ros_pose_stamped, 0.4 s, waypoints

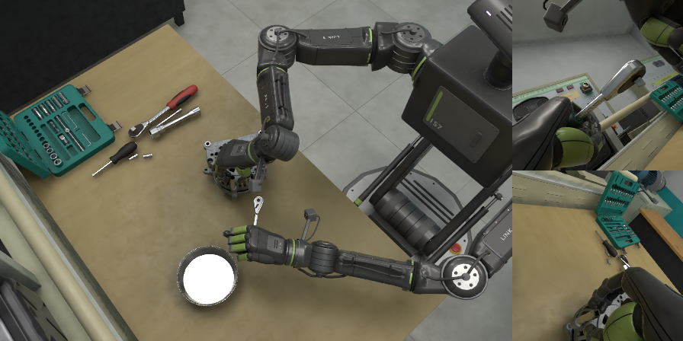R 546 -285 898, 2 0 -100, 50 -87 1, 20, tips 14 29 124, 23 64 126, 6 64 126, -10 40 66, -22 39 60. L 664 -166 905, 63 -63 -46, -30 35 -89, 0, tips 24 -67 106, 21 -45 62, 6 -40 64, -10 -39 62, -18 -34 50. Camera 855 181 1968, -30 -37 -88, -76 65 -1
right_pose: {position: {x: 0.5459, y: -0.2847, z: 0.8981}, orientation: {x: 0.966, y: 0.258, z: 0.012, w: 0.003}}
right_gripper: {position: 0.0199}
right_thumb: {thumb_x: 0.0145, thumb_y: 0.0294, thumb_z: 0.1239}
right_index: {index_x: 0.0234, index_y: 0.0643, index_z: 0.1257}
right_middle: {middle_x: 0.0064, middle_y: 0.0644, middle_z: 0.1255}
right_ring: {ring_x: -0.0100, ring_y: 0.0402, ring_z: 0.0663}
right_little: {little_x: -0.0217, little_y: 0.0393, little_z: 0.0598}
left_pose: {position: {x: 0.6635, y: -0.1658, z: 0.9048}, orientation: {x: -0.312, y: 0.795, z: -0.478, w: 0.206}}
left_gripper: {position: 0.0000}
left_thumb: {thumb_x: 0.0243, thumb_y: -0.0670, thumb_z: 0.1059}
left_index: {index_x: 0.0212, index_y: -0.0452, index_z: 0.0621}
left_middle: {middle_x: 0.0056, middle_y: -0.0402, middle_z: 0.0638}
left_ring: {ring_x: -0.0101, ring_y: -0.0387, ring_z: 0.0616}
left_little: {little_x: -0.0178, little_y: -0.0337, little_z: 0.0495}

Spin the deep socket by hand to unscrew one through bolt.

right_pose: {position: {x: 0.5462, y: -0.2841, z: 0.8980}, orientation: {x: 0.966, y: 0.259, z: 0.010, w: 0.004}}
right_gripper: {position: 0.0099}
right_thumb: {thumb_x: 0.0155, thumb_y: 0.0334, thumb_z: 0.1249}
right_index: {index_x: 0.0234, index_y: 0.0583, index_z: 0.1257}
right_middle: {middle_x: 0.0064, middle_y: 0.0584, middle_z: 0.1255}
right_little: {little_x: -0.0214, little_y: 0.0391, little_z: 0.0593}
left_pose: {position: {x: 0.6638, y: -0.1652, z: 0.9047}, orientation: {x: -0.312, y: 0.795, z: -0.477, w: 0.206}}
left_thumb: {thumb_x: 0.0258, thumb_y: -0.0840, thumb_z: 0.0905}
left_index: {index_x: 0.0202, index_y: -0.0404, index_z: 0.0602}
left_middle: {middle_x: 0.0057, middle_y: -0.0403, middle_z: 0.0638}
left_ring: {ring_x: -0.0111, ring_y: -0.0409, ring_z: 0.0583}
left_little: {little_x: -0.0160, little_y: -0.0364, little_z: 0.0492}
